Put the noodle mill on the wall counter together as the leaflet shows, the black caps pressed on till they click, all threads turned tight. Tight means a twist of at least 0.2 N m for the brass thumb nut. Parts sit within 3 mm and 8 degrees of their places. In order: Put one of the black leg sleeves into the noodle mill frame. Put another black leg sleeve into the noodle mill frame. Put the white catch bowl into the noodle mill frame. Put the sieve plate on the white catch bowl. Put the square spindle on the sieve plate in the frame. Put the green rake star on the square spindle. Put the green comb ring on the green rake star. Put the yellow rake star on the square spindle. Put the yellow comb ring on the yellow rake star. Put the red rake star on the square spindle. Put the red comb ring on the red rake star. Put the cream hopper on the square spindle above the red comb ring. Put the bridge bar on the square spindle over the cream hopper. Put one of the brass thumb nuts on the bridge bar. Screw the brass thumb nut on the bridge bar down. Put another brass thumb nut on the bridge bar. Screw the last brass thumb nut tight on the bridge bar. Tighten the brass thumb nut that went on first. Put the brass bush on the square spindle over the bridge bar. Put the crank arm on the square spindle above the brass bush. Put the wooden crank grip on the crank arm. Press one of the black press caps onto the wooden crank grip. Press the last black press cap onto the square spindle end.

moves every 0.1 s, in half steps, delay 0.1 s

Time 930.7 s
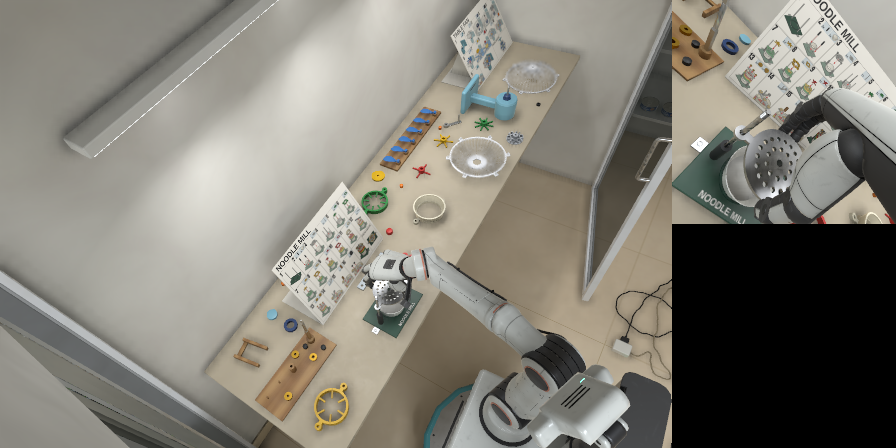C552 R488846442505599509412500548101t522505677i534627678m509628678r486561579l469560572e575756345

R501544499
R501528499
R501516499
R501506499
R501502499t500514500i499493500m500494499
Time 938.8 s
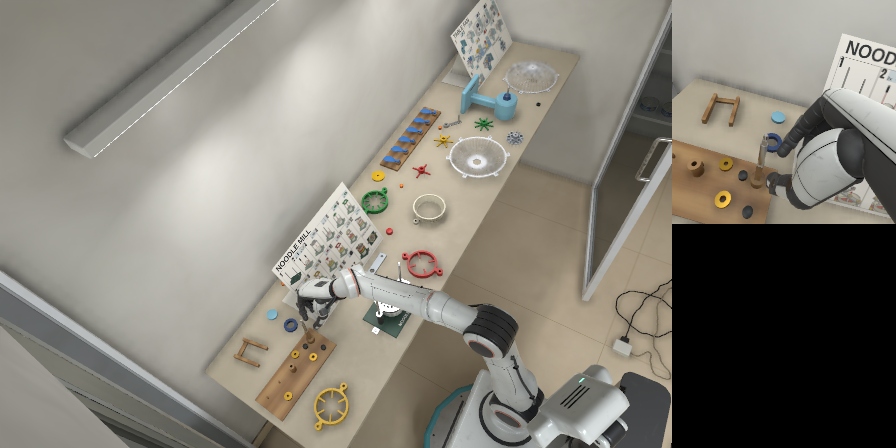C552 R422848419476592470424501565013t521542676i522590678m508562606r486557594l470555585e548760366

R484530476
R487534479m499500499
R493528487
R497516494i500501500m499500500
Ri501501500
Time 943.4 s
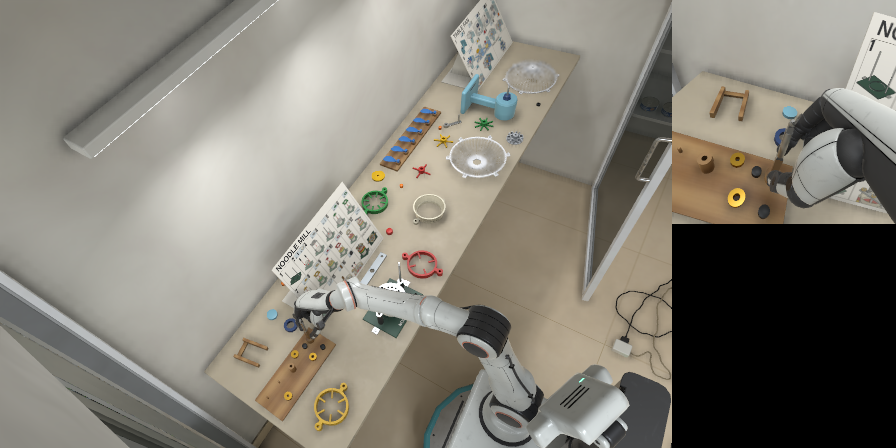C552 R418856415475592471423500564011t521544676i523592678m508561598r486558590l469557581e545762367

R503490500i499499500m500500503r500500503
R503478500m500500503l501499502
R503462500m500500503
R501450499i499499500m500501503
R501450499l501499501
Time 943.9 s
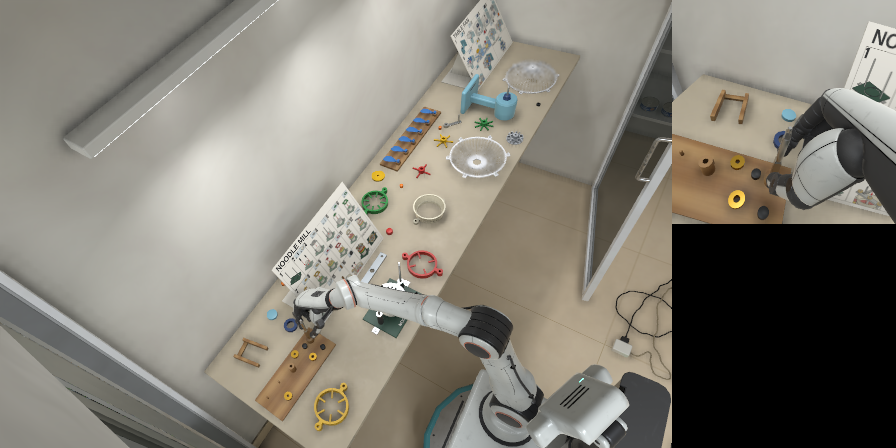C552 R418852415475592471423500564013t521542676i522592678m509560603r486557594l470556584e546761366

R503460500
R501476501m500501501
R501490501
hold
hold
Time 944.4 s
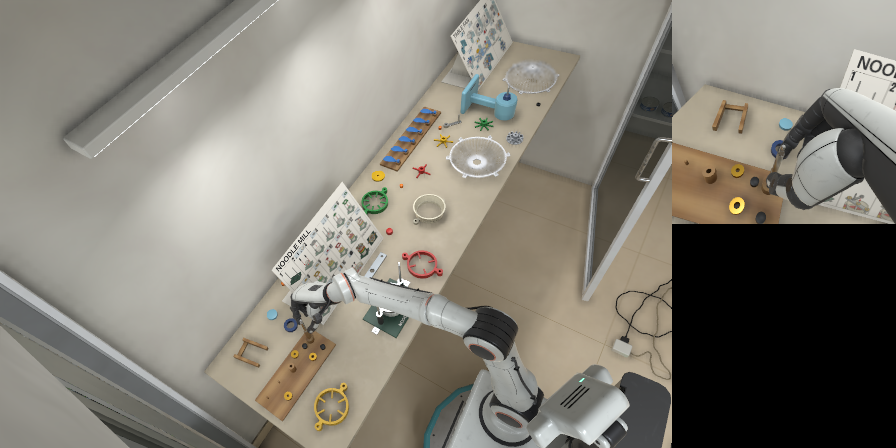C552 R418844415475592471423500564013t521542676i521591678m509561605r486557594l470555585e548760365

hold
hold
R510504510500496500500m499500500
R517510522500492500500i501500500
R518514528500492500500
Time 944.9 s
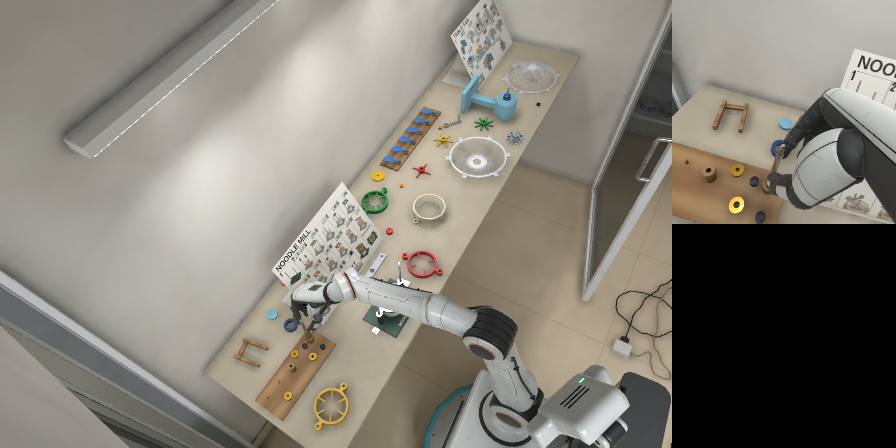C552 R419844416476593471422500563013t521542676i521591678m509562605r486557594l470555585e548760365

R515510525500494500500
R510506515500496500500
hold
hold
hold
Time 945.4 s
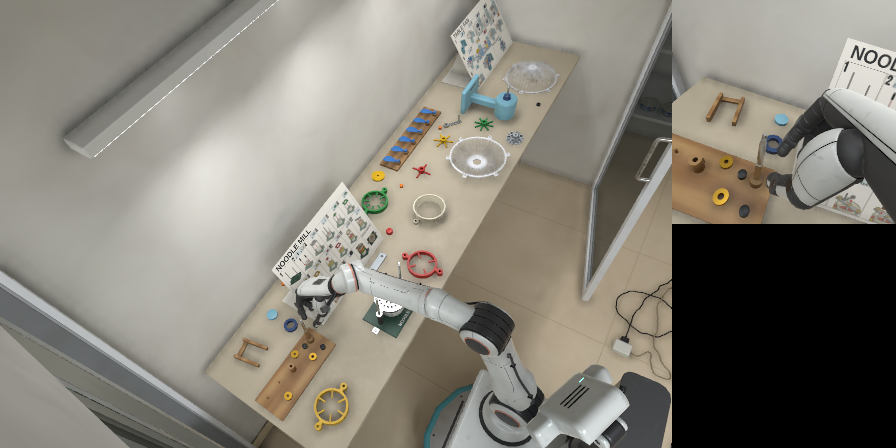C552 R422847421478593469419500559013t521542676i523591678m508562605r486557594l470555585e547761368

Rm499500500
R500502494500498500500
R494512489
R490522482499496501500
R484530476499494501500m499500500
R485532478i501500500
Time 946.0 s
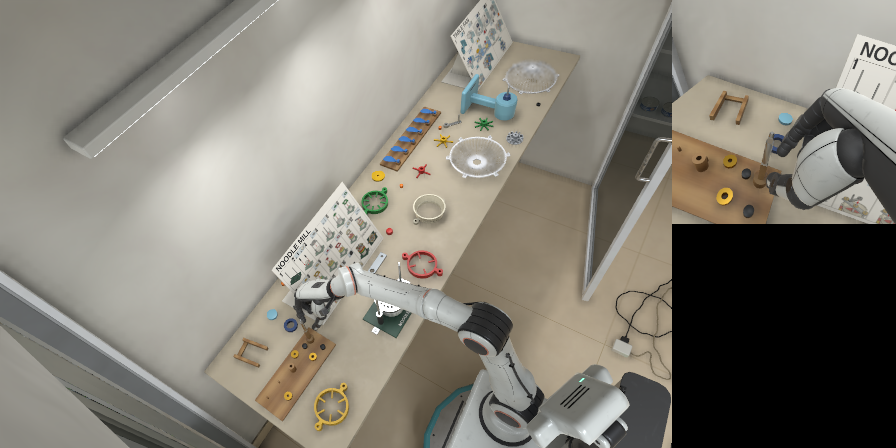C552 R420850418478592469418500557013t521542676i523591678m508562605r486557594l470555585e545762368

R491528486500498500500m499500500
R498518493
Ri501501500m499500500
hold
Ri501501500
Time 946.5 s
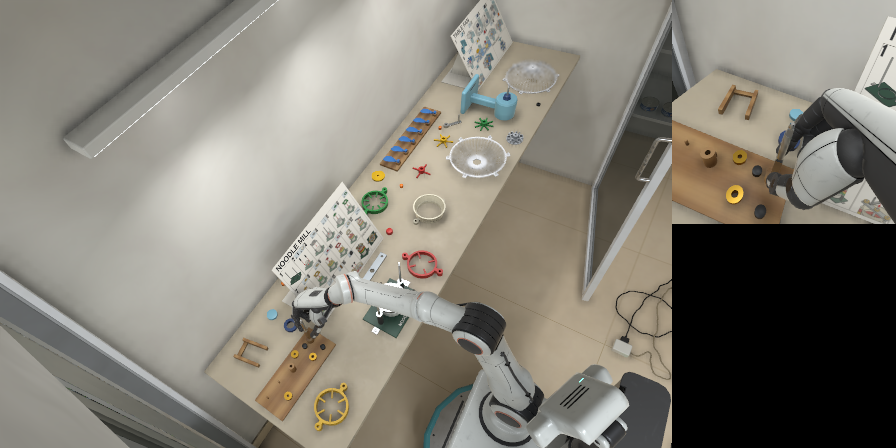C552 R418856415479592468417500555013t521542676i524590678m507562605r486557594l470555585e543763369

Rt500504500i500497500
Rm499500500
Rt501504500
Rt500504500i500496500
Rt500504500i501496500
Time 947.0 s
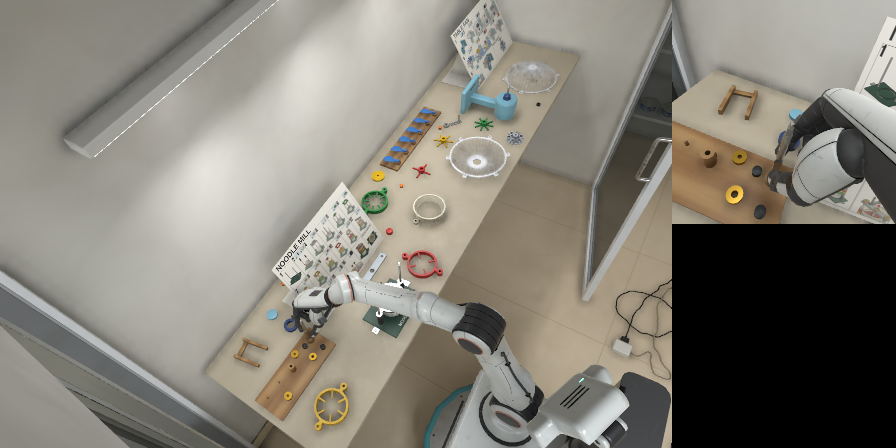C552 R418856415479592468417500556007t521546676i526588678m505562605r486557594l470555585e543763369

Rt500504500i501496500m499500500
Rt500504500i501495500
Rt500504500
Rt500504500i501495500
Rt500504500i500498500
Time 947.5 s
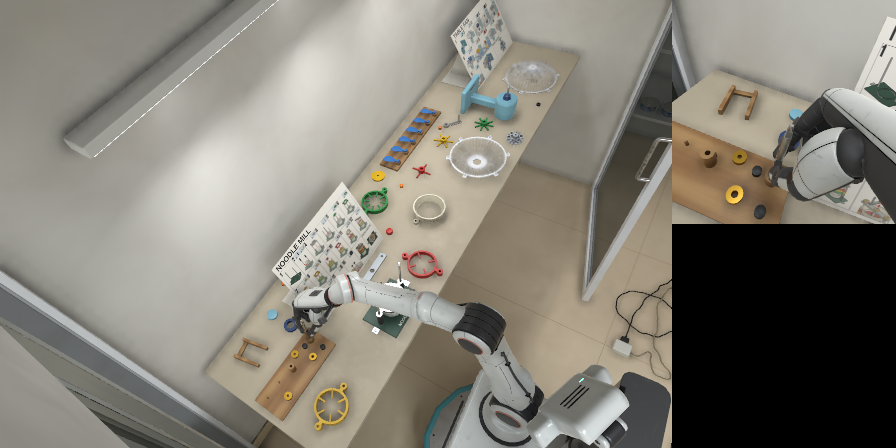C552 R418856415479592468417500556000t521552677i527582679m505562605r486557594l470555585e543763369

Rt500502499i499497498m501500500
Rt501506498i499493497m502500497r500500497l500501497
Rt501510497i499489496m502499495r500500496l501500496
Rt501510497m502500495r500500496l501501496
Rm501500495r500500496l501501496
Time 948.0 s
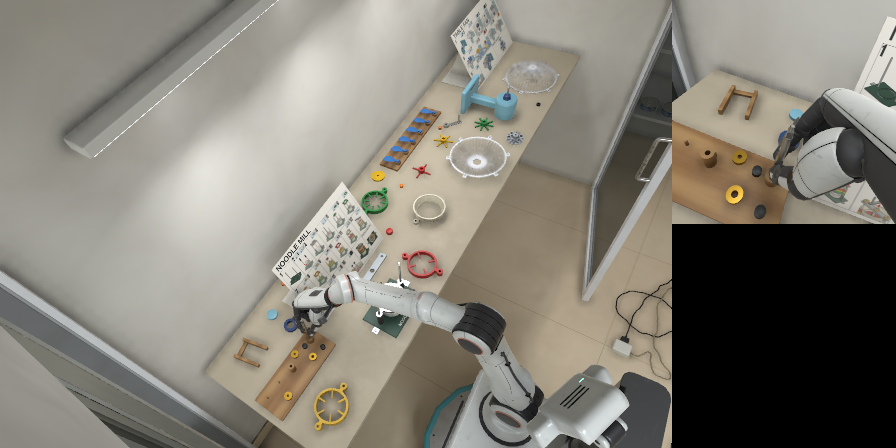C552 R418856415479592468417500556000t521553676i526580678m507561602r486557591l470556581e543763369

Rt502510497i500490497m501500496r500500496
Rm501500496r500501496l500501497
Rm501500496r500501496l500501497
Rm501500496r500501496l500501497
R501490499i499490497m501500496r500501496l500501497
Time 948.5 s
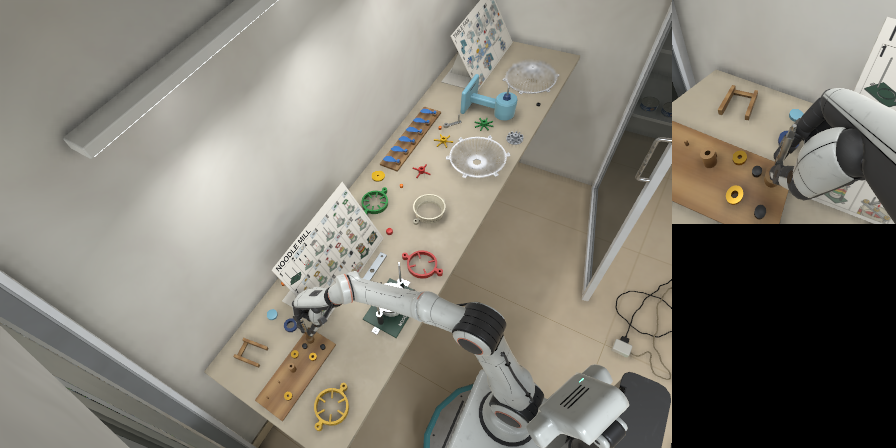C552 R418856415479592468417500556000t520554676i525580678m508562595r486558585l470558576e543763369

R501478499m501501496r500501496l500501497
R506462497
R513454493i502489496m500502498r499502498
R524448487
R535446478
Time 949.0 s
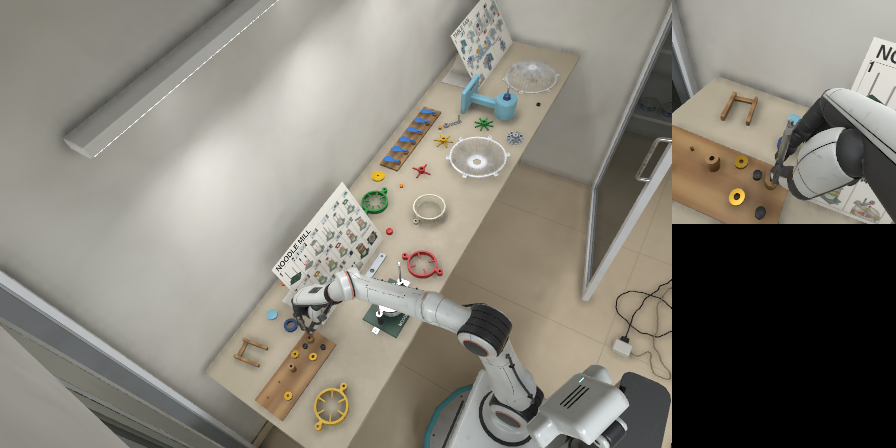C552 R419848414479592468417500556000t520553676i523580678m510564590r486560580l469559573e545761367

R536452477
R529464481
R517482488
R507492496t501510497m500500499r500501499
hold
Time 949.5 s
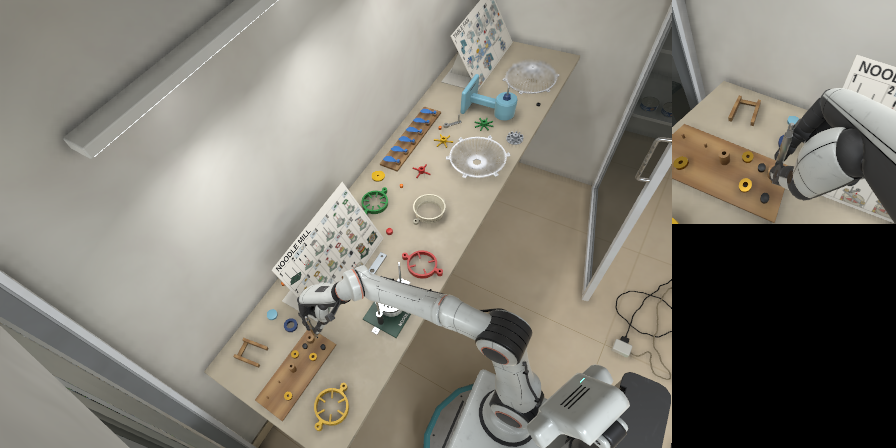C552 R426839409478592468417500556000t520553676i523580678m509564590r486560580l469559573e554758361

hold
hold
B500498500
B500494500
B500486500
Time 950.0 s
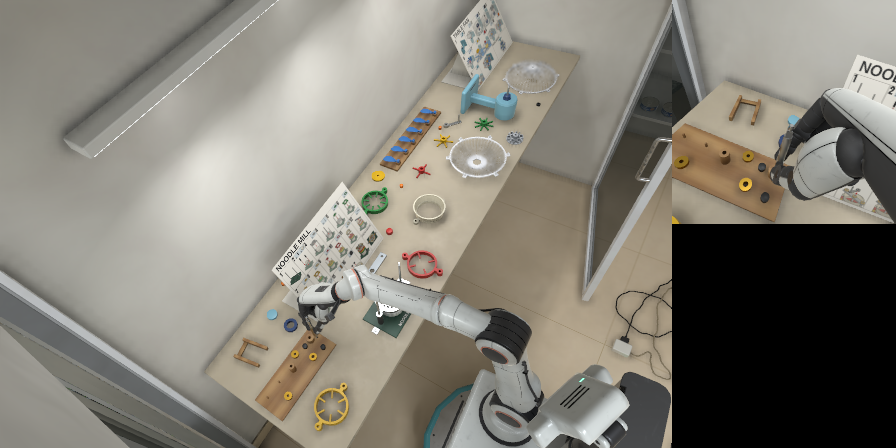C552 R426839410479592468417500556000t519553676i523580678m510564589r486561580l469559573e554758362

R504496501 B501478500
B501472500
B501466500
B501459500
B502452501
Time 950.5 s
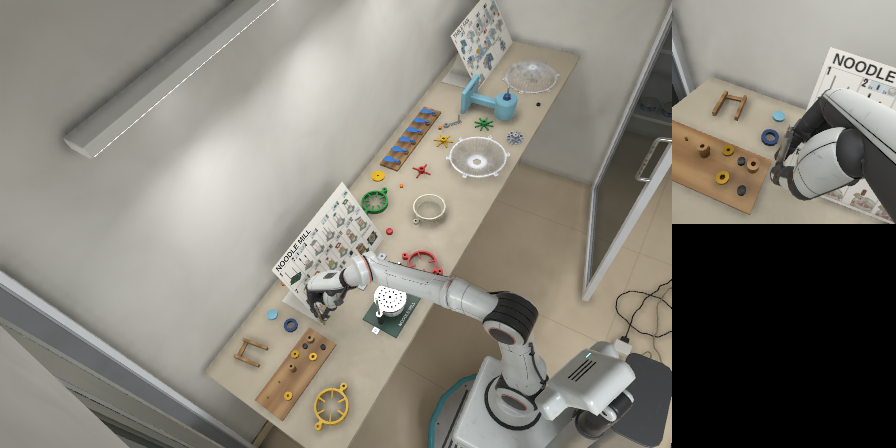C552 R433839422479592468417500556000t519553676i523580678m510564589r486561580l469559573e560758373

Rt500510497 B502447501
B501443500
B501440500
B502436500
B502432500
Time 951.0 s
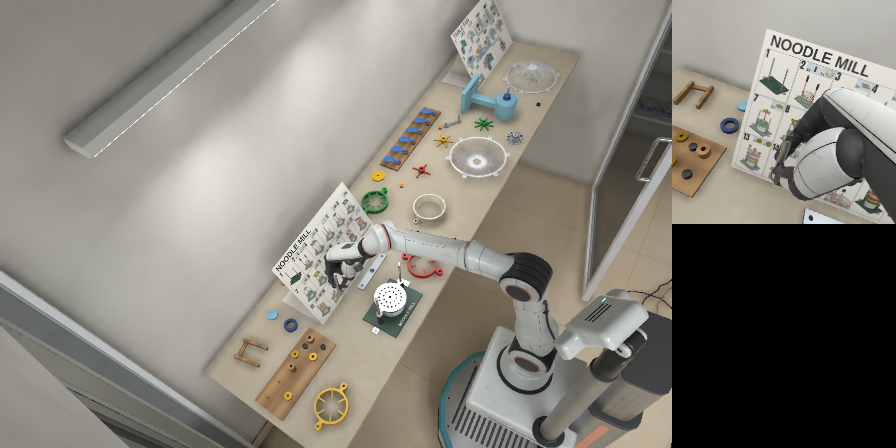C552 R448839449479592468417500555000t518553676i523580678m510564589r486561580l469559573e574758398

B502432500
B502430501
B502430501
B502429500
B502430500
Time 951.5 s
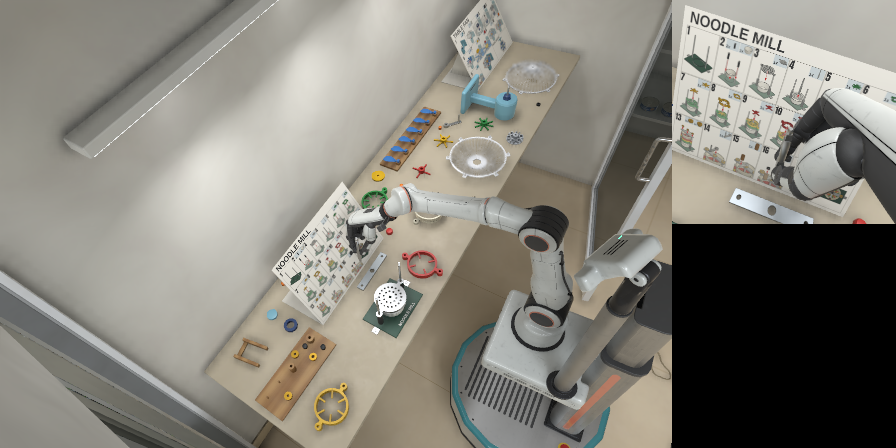C552 R467839483479592468417500555000t517553676i523580678m510564589r486561580l469559573e593758432

B502430501
B502433501
B502438500
B502440500
B502446500
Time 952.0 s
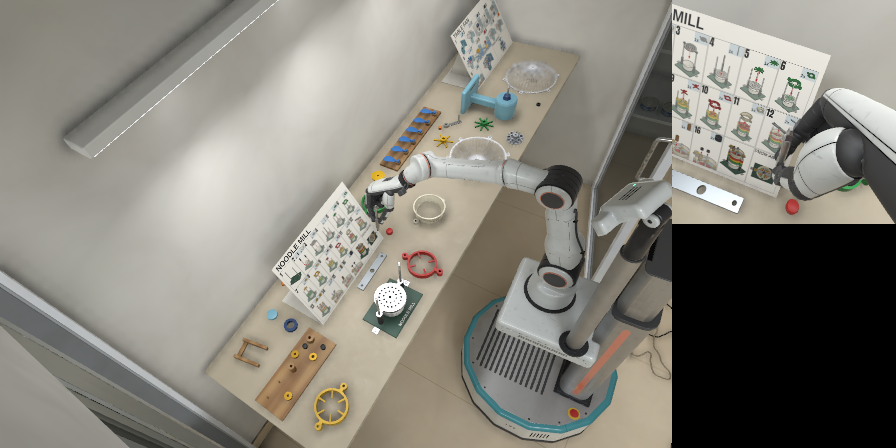C552 R484839515479592468417500555000t517553676i523580678m510564589r486561580l469559573e610758465

B501451500
B501456500
B501461500
B501469500
B501475500
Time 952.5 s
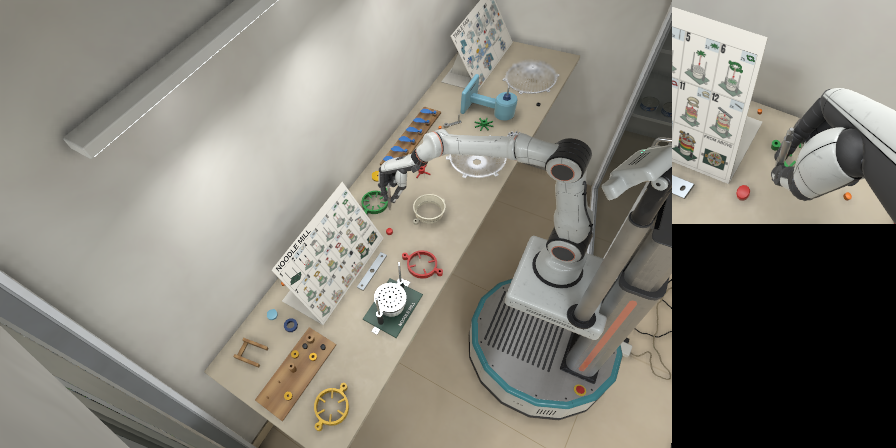C552 R496839537479592468417500555000t517553676i523580678m510564589r486561580l469559573e623758488

B500482501
B500488501
Rt503510497i501490497
hold
hold
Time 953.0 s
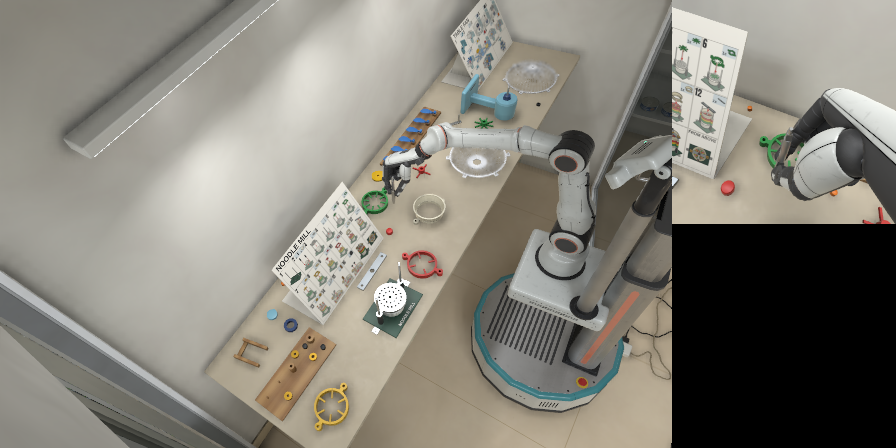C552 R499839543479592468416500555000t518553676i523580678m510564589r486561580l469559573e627758496

hold
hold
R500496489500494500500
R498496473500488500500
R493496455500482500500
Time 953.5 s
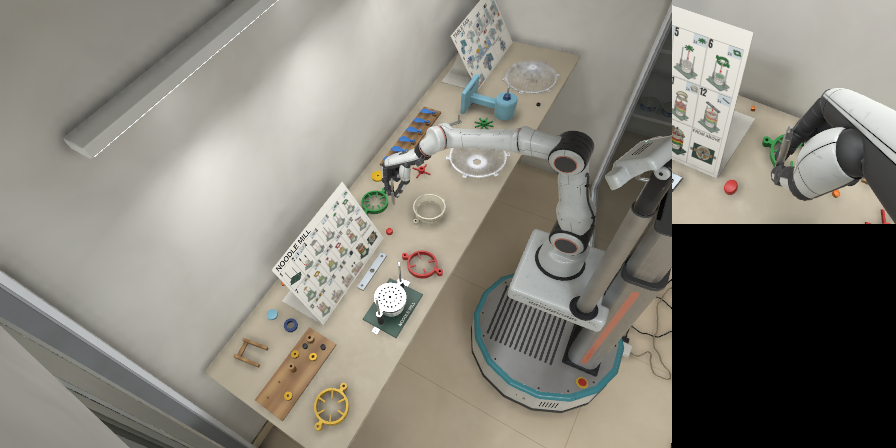C552 R498839541480592467415500552000t518553676i523580678m510564589r486561580l469559573e627758495

R492494439500474500500
R490492430500468500500
R490492424499466501500
R488494420499466501500
R488494420497466500500
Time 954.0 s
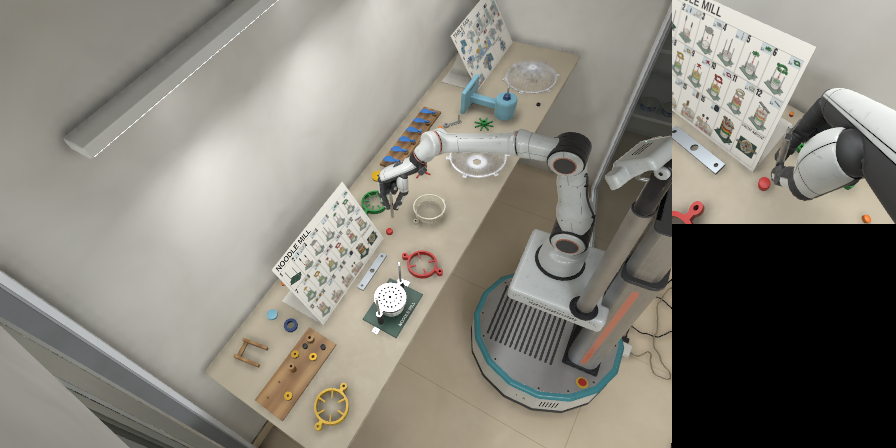C552 R496838523489593464404500528000t518553676i523580678m510564589r486561580l469559573e626758495

R488492420497464500500
R488494420499464501500
R487492421499466501500
R487494418497464500500
R487492418497464500500
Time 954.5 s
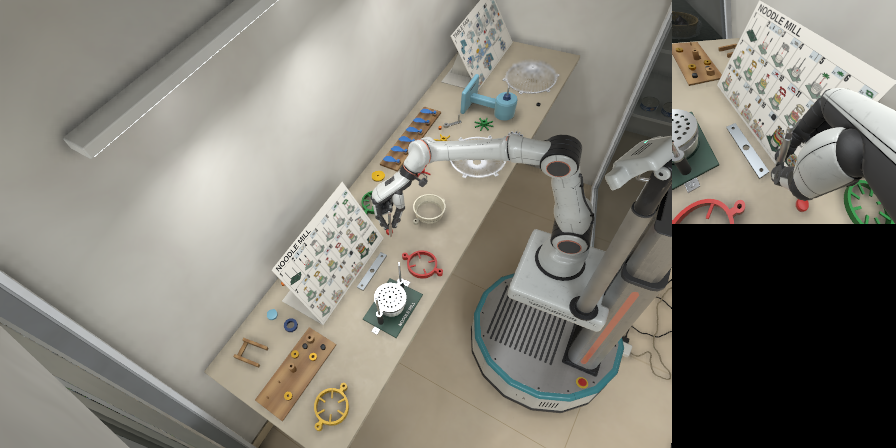C552 R493837500502593463400500495000t518553676i523580678m510564589r486561580l469559573e620760494

R488492420497466500500
R488492420497466500500
R488494420497464500500
R488492420499466501500
R488492420499466501500
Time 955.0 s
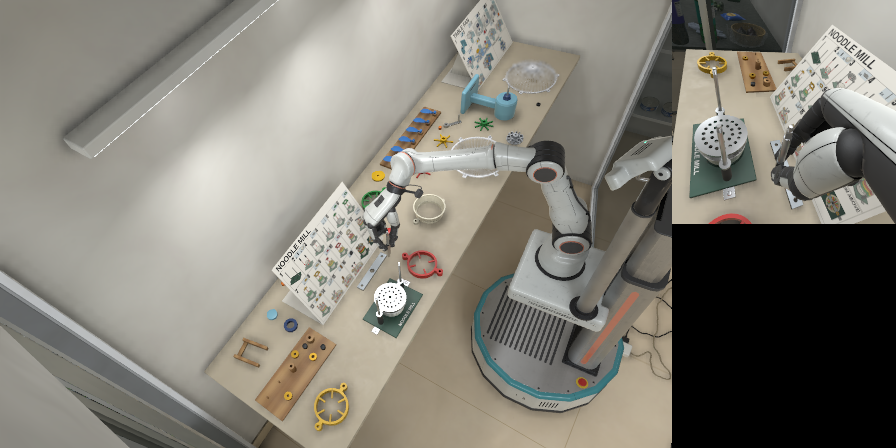C552 R490835478514593465407500462000t518553676i523580678m510564589r486561580l469559573e610763494

R488492420497466500500
R488494420497466500500
R490492418497466500500
R490492418497466500500
R490494427499468501500t501510496
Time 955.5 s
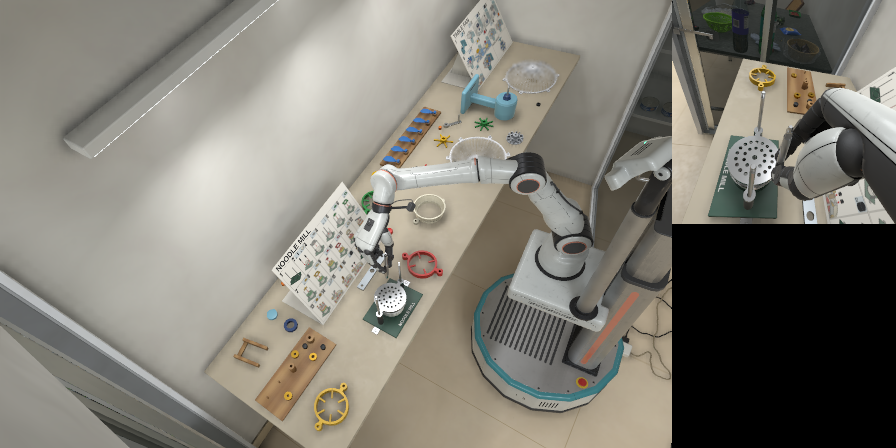C552 R488834456525593472425500434000t518553676i523580678m510564589r486561580l469559573e597770490

R491500437499474501500
R496510460497484500500
R500518483497492500500
R500512497
hold
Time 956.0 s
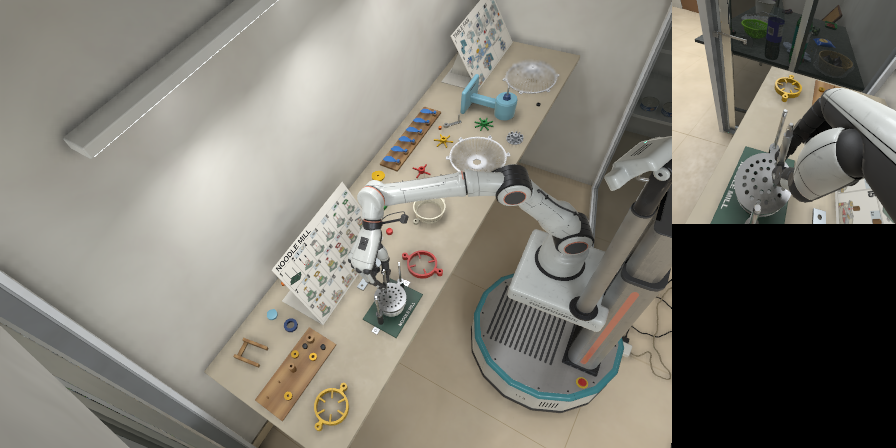C552 R486837445529593476438500422000t517553675i523580678m510564589r486561580l469559573e587777486

hold
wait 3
R503498503
hold
R504496501
R504496501
